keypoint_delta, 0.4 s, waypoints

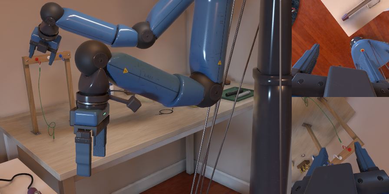R -402 164 1205, -43 70 57, -89 -43 -14, 64. L -133 318 639, -9 99 -6, 15 7 99, 94. Base. Camera 1300, -1 27 96, 100 5 0

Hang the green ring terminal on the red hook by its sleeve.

R515489482520505515469473501 L500500500 B500500500
